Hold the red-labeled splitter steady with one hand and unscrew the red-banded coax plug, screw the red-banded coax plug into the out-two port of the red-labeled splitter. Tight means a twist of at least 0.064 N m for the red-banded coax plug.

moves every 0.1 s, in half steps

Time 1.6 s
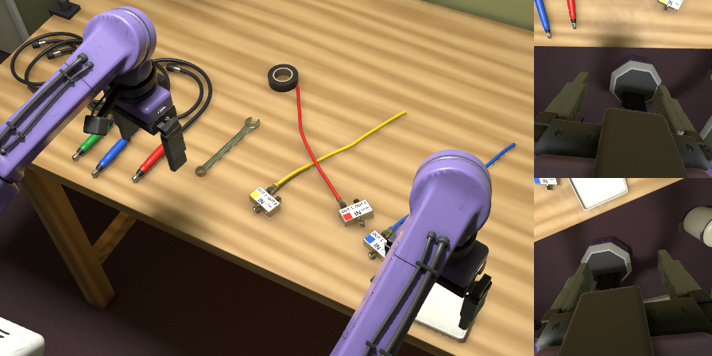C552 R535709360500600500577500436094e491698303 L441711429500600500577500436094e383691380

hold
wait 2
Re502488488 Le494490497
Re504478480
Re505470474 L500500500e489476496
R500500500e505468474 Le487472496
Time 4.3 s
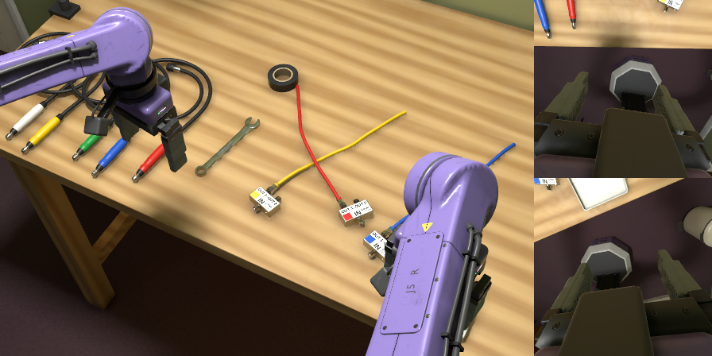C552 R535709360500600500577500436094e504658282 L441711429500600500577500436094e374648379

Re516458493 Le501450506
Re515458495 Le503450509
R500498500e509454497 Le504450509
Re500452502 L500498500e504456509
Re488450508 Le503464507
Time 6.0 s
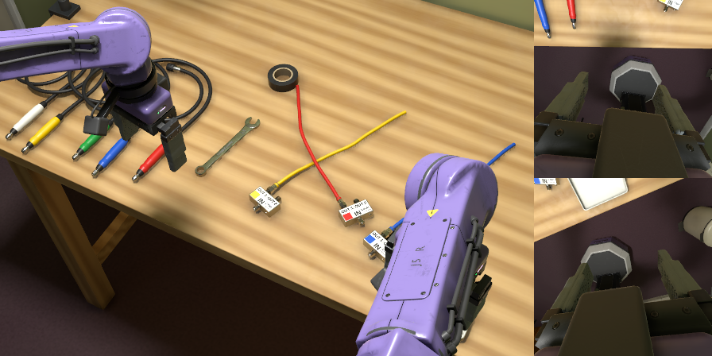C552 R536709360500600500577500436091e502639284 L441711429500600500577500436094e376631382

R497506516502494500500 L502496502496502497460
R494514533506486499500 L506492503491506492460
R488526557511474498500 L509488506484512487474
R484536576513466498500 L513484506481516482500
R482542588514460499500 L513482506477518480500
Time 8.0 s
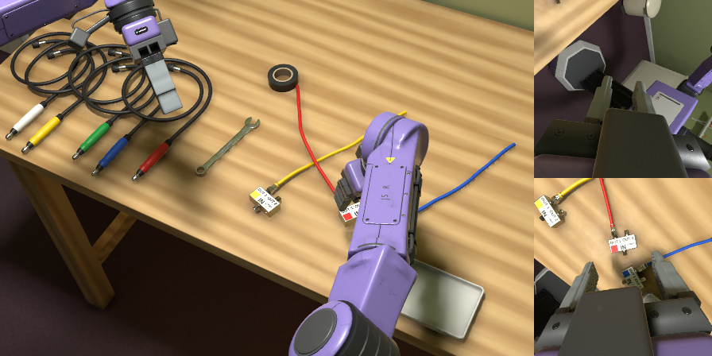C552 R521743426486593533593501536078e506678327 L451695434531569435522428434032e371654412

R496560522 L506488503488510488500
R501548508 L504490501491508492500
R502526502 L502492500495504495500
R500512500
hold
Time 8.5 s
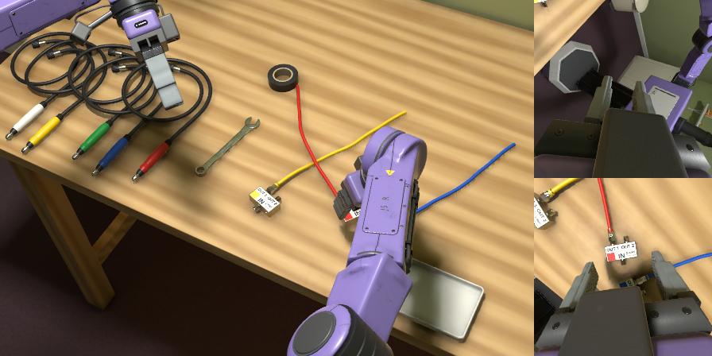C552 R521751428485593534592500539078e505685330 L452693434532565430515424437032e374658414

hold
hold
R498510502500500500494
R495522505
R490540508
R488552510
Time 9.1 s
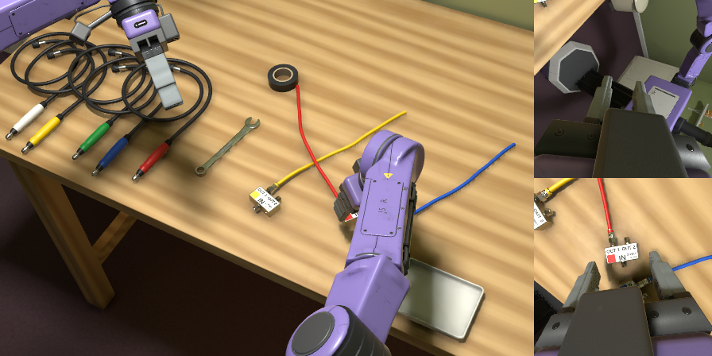C552 R520754429485593534592500539072e505687331 L452693434532564430515424437032e374658414

R490552508500498500500
R495542505
R498530502
R498520502
hold
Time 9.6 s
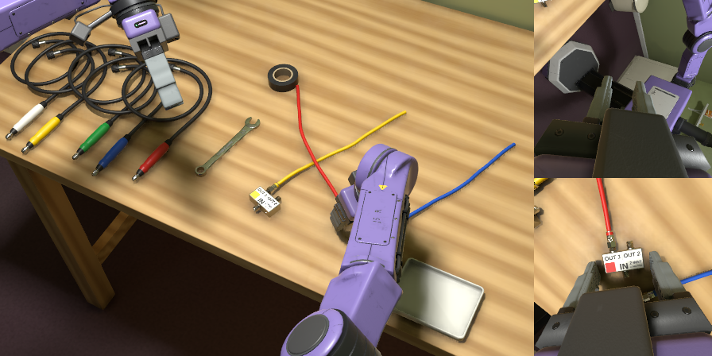C552 R519763430485593534592500540072e503693333 L452693434532564430515424437032e374658414

R500504500
hold
R502500498500500500460
R500498500500500500460
R500500500500500500460
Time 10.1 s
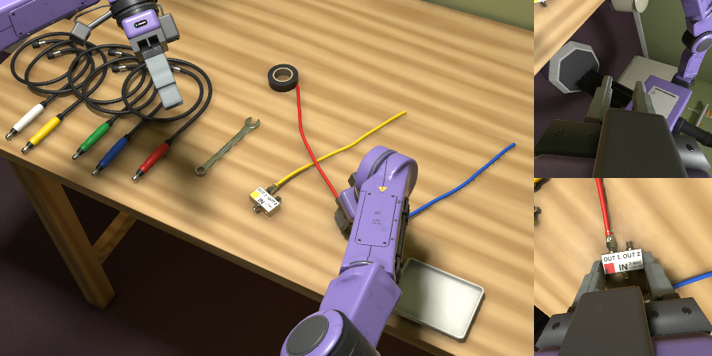C552 R519763430485593534592500540054e503693333 L452693434532564430515424437032e374658414

R500500500500500498490
R500500500500500498490
R500500500500500500490
hold
hold
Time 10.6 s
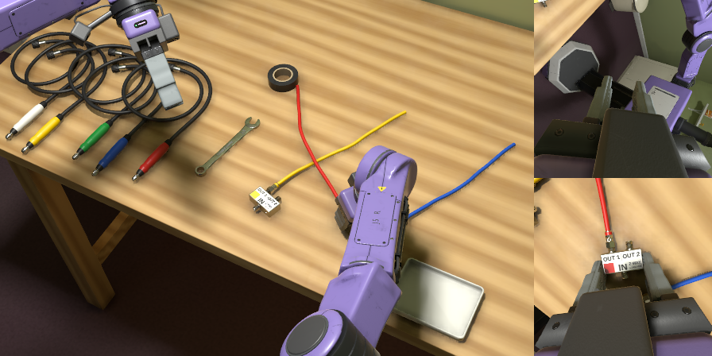C552 R519763430485593534592500540054e503693333 L452693434532564430515424437032e374658414

hold
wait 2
R500478500 L504504501495498493500
R500452500 L508506503493496484500
R496414499502502502500 L511512506486494475500
R487394496503502509500 L515514509484492467500
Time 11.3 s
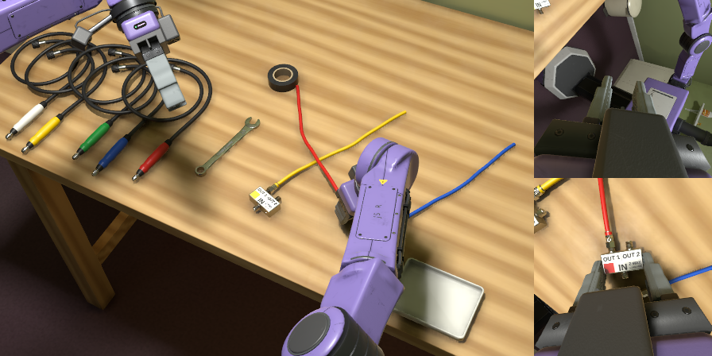C552 R519757430485593535592500539054e503689332 L453694434537559429511421440032e372659415

R469388490505506519500e520430471 L516516511481490462500
R454398485506508532500e525438462 L516516511481488460500
R442412483509510540500e532448457 L516516511479488458500
R438424483508512544500 L516514511479488458500
R438428483510512545500 L516514513479488458500
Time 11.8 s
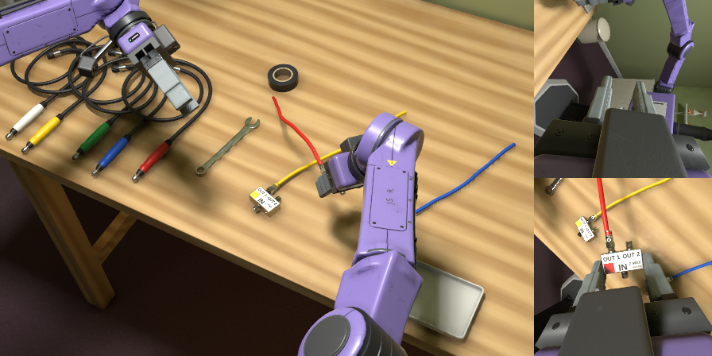C552 R510736427469586540592518534054e509677324 L456698437557534425490413452032e365667420

R438430485510512545500 L516514515481488460500
R438430483510512545500 L516514515481488460500
R438430483510512545500 L514514515479488460500
R438430483510512545500e538504450 L512514514479488460500
R440428483510512545500e537512452 L512514514479488458500
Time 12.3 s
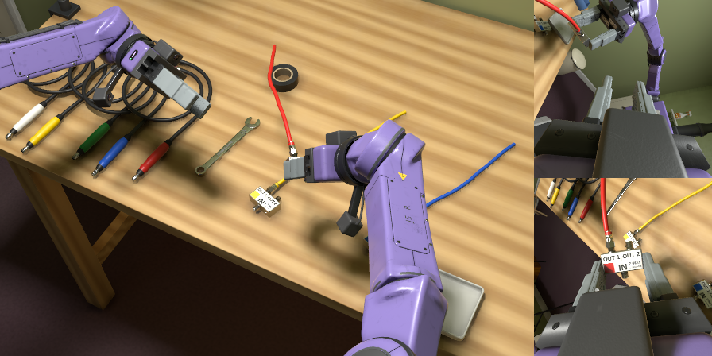C552 R498723424450571549586542528054e517673314 L459700439568507427469412463032e363678423

R442428483510512545500e535516452 L512514514479488458500
R444430484510512545500 L511514516479488460500
R450438485509510540500 L511514516479488460500
R457446488506508534500e521522471 L514512513481488460500
R469460490506506525500e518524479 L532506494482490462500
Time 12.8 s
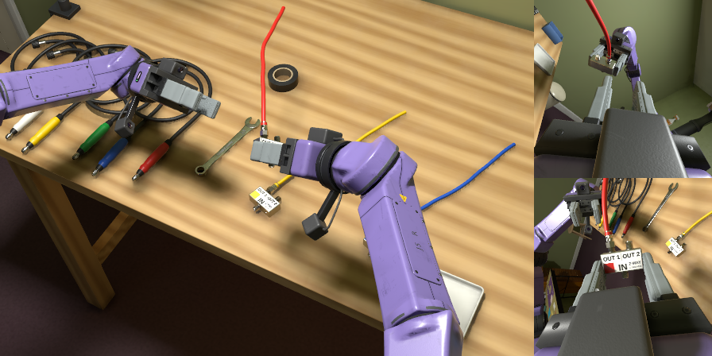C552 R485707421435548559571566525054e523676305 L462703443571472435444422473032e365690426

R477472494505504517500e513520484 L554494473483490469500
R489482496e508512489 L565486457489494480500
R494490497501502504500 L564480449
L551480456
L537484466
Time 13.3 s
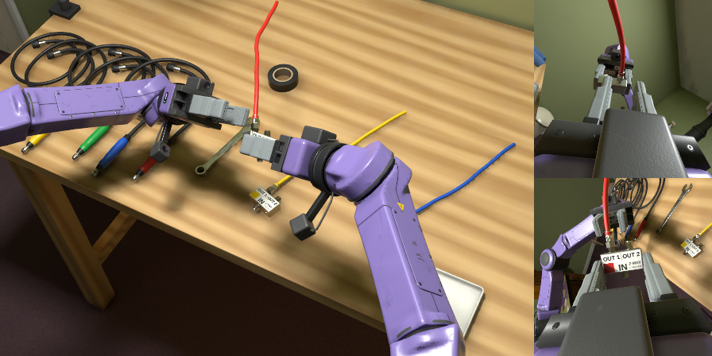C552 R482704420433542561566571524054e525679303 L473701436568457441434429476032e371693426

L522492482
hold
hold
hold
hold
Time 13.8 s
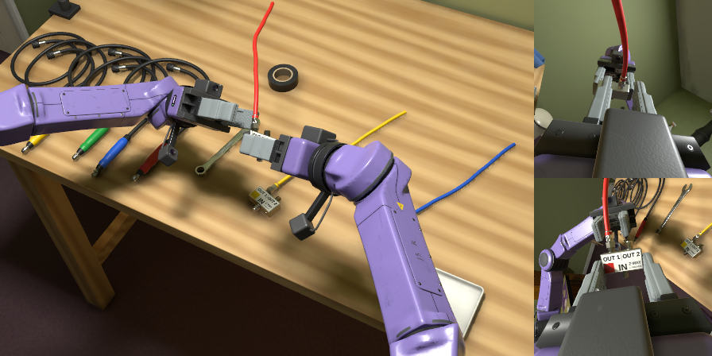C552 R482704420433542562566571524054e524679303 L477700433568457441434429475032e372692425

hold
hold
hold
hold
hold
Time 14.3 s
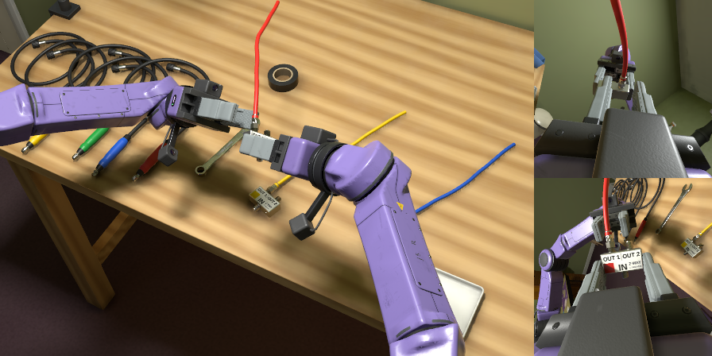C552 R482704420433542562566571524054e524679303 L477700433568457441434429475032e372692425

hold
hold
L500500498
hold
hold
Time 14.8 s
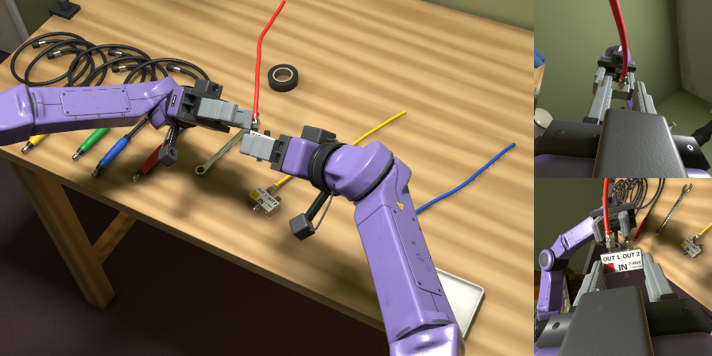C552 R482704420433542562566571524054e524679303 L477700433568457441434429475032e372692426

hold
hold
hold
hold
hold
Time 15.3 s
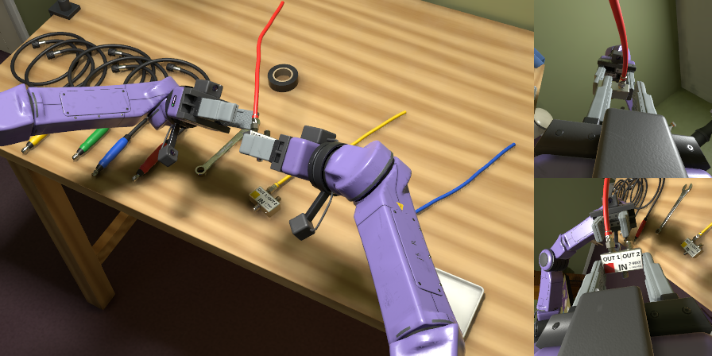C552 R482704420433542562566571524054e524679303 L477700433568457441434429475032e372692426

hold
hold
hold
hold
L510492490498500500485
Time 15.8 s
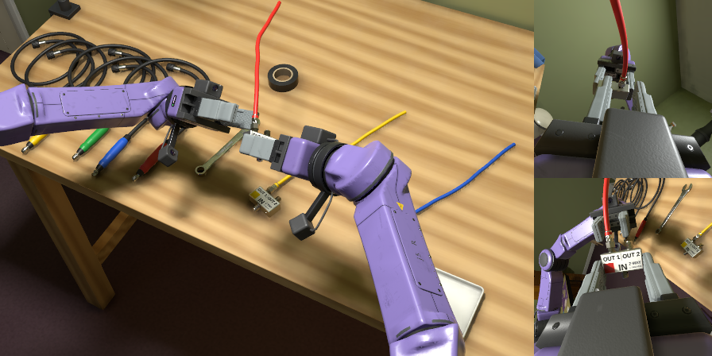C552 R482704420433542562566571524054e524679303 L477700433568457441434429475032e372692425

L520484481
L525480474
L525482476
L518486481
L512492488
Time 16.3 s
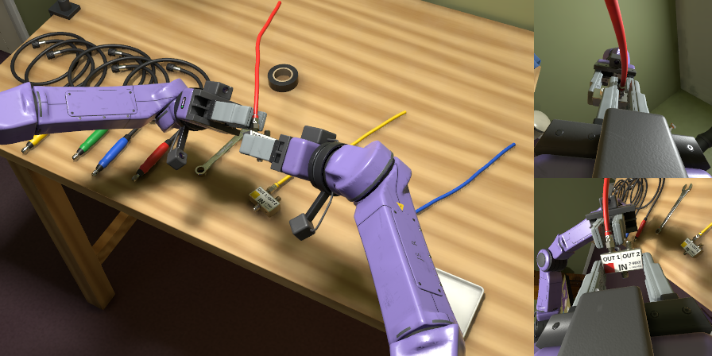C552 R482704420433542562566571524054e524679303 L482697428568456441434429476017e374690425

L505496495
hold
hold
L500500500500500500490
L500500500500498502500
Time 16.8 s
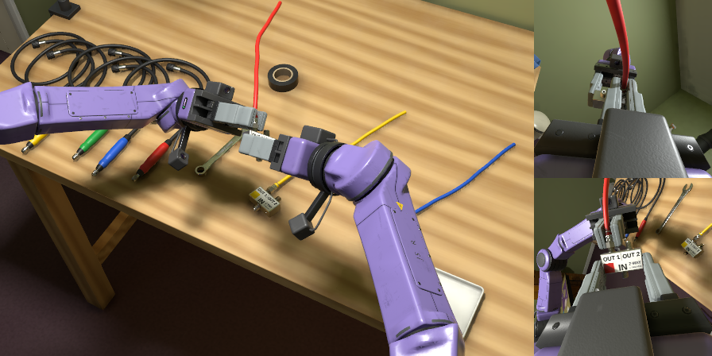C552 R482703420433542561566571524054e524679303 L482696428568456441434429476010e374690425

L500498498501494514500
L498498498501490529500
L496498497504482545496
L496500497504478556500
L498500500505476564500
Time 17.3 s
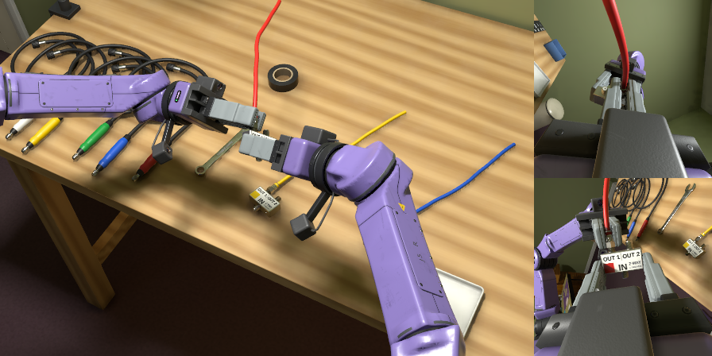C552 R482703420432540561565571526054e525680303 L482697428583478449459415468011e366680424

R502502500498502498500 L500502500504476566500e458392462
L502502500504474568500
L502504500504474568500
L500504502504474568500
L499504504504474566500
